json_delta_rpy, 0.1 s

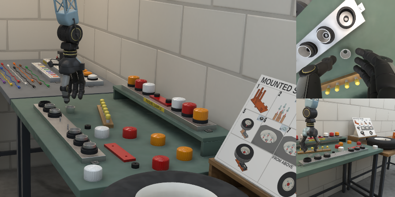R 635 280 929, 3 1 -100, 81 58 3, 54, tips 0 -40 176, 30 37 178, 0 38 178, -30 37 178. Camera -478 -1518 1448, 64 73 -24, 76 -65 5

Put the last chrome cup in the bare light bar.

{"arm": {"position": {"x": 0.0, "y": 0.1, "z": -2.1}}}
